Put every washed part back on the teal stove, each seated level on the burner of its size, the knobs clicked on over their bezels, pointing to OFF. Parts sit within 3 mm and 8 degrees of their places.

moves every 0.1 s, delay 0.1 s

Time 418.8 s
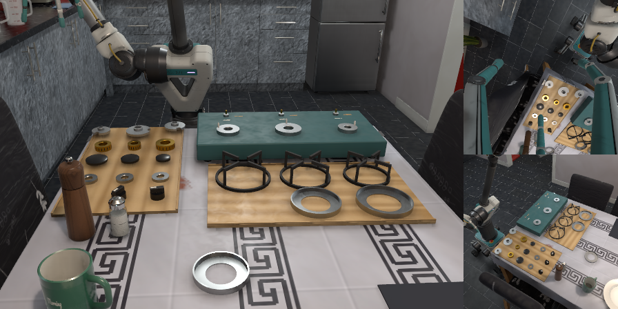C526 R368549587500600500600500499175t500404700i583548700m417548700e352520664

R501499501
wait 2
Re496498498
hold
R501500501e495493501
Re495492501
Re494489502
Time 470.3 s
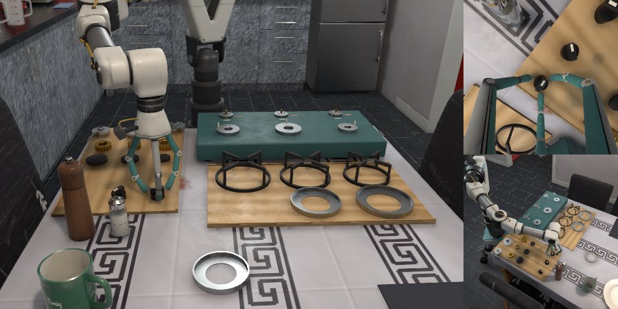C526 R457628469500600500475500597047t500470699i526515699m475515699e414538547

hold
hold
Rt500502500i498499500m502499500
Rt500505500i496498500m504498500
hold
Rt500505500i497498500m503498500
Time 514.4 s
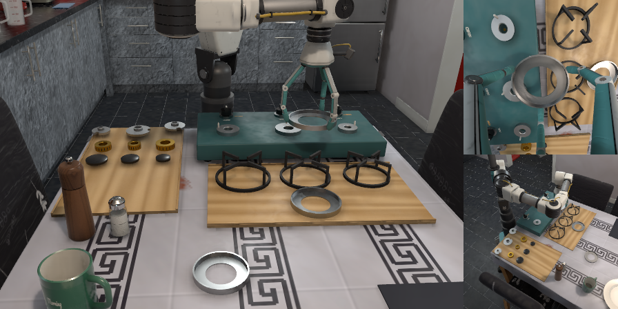C526 R552602523501600499450499414122t500432699i558534700m443533700e472528484

R474515544
R484512528
R492507515
hold
hold
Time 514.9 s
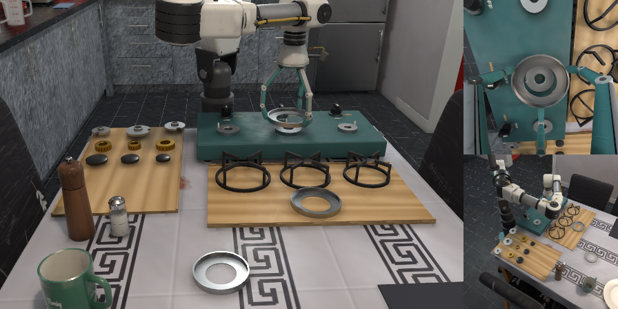C526 R542608540500600499450500414122t500432699i558533700m443534700e473532485

hold
hold
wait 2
R500500501i481490500m519489500
hold
hold
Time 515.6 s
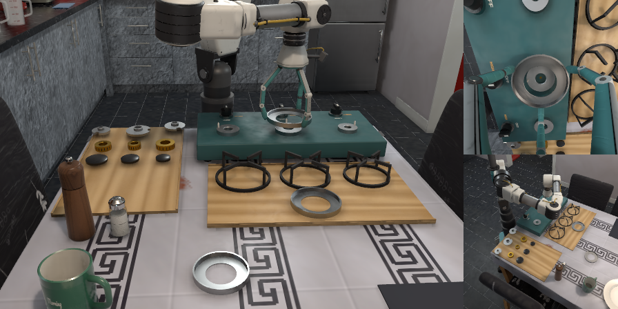C526 R541608540500600500450500414122t500432699i558534700m443534700e473532485

hold
R500502501
R500506501
R500511501
R500514501
R500516501
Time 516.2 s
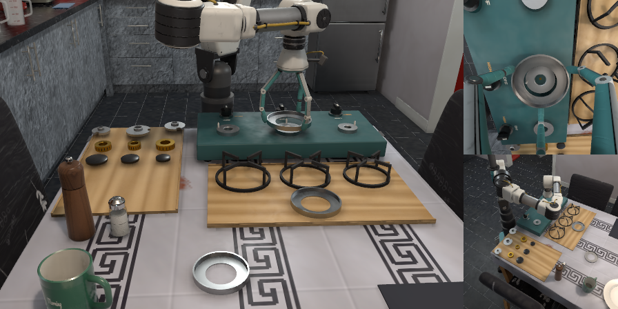C526 R541611540500600500450500414122t500432699i558534700m443534700e473533485

R499515501
R499512501
R500509502
hold
hold
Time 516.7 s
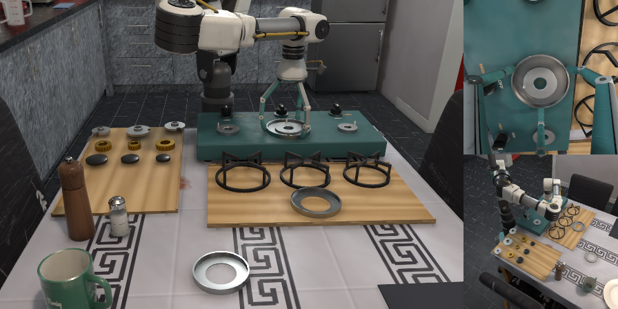C526 R541617540500600500450500414122t500432699i558534700m443534700e473536485

hold
R500500501t500510501i486491501m514491501
R500501501t500503500i495497500m505497500
R500500501t500499500i501500500m499500500
R500498501t500499500i501501500m499501500
R499489500t500498500i501501500m499501500
R498480497500501500500t500498500i502501500m498501500
R494474485500503500500t500495500i505502500m495503500
R489474471500505500500
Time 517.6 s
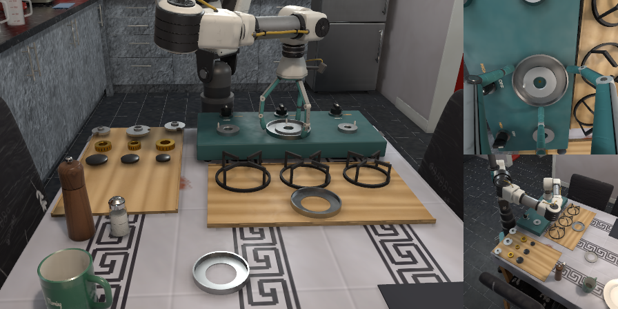C526 R541614540500600500449500414127t500429699i560535699m441535699e472535485

R483478452500508500500t500498500m496501500
R479484439500510500500e443486500
R476491432500511500500m499500500e440488503
R475495429500511500500e444490506
R475498429500511500500
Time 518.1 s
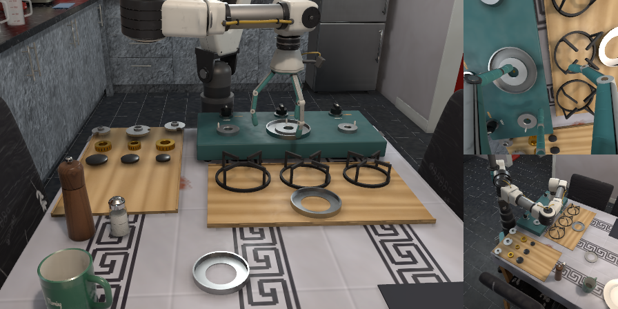C526 R534606519500600500440500420136t500425699i564537700m436537700e453529484

R475500428499511500500
R475502428499511500500
R475503428499512500500
R474505429499512500500
R474506429499512500500
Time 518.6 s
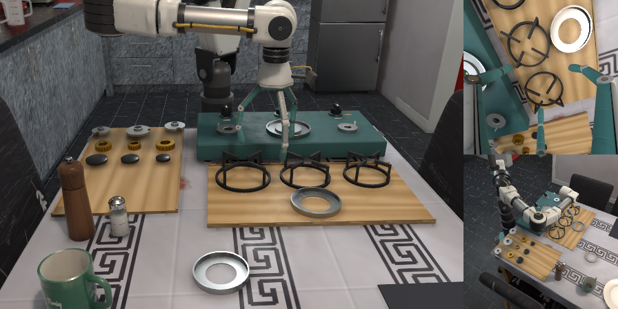C526 R524607488500600501427501431136t500425699i565537700m436537700e435528488

R475507429499511500500
R475508429499511500500
R475509429499511500500e502500499
R475510430499511500500
R475510429498511500500
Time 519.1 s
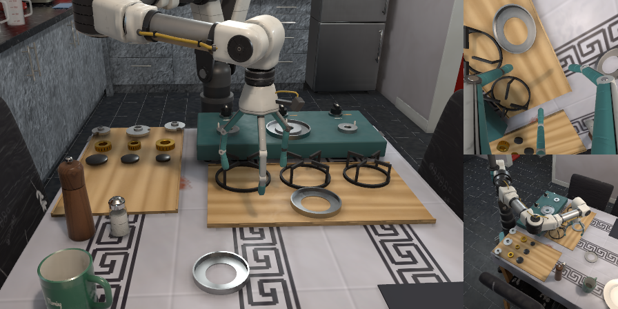C526 R513611456500600501417501445136t500425699i565537700m436537700e430528489

R475511430498511500500
R475513430498511500500
R476514431499511500500
R477516435499511501500
R479517441499510501500
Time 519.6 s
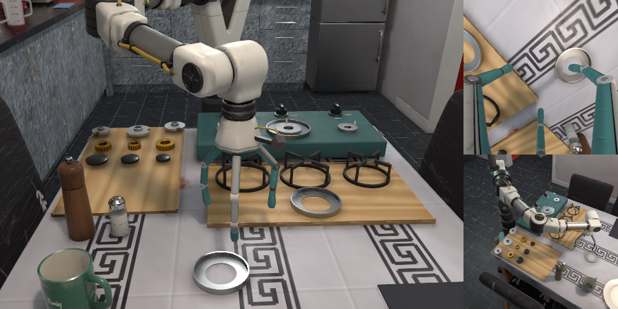C526 R502616425501600501409501459136t500425699i565537700m436537700e439530487

R484517455498508501500
R489515469498505500500
R494510484
hold
hold
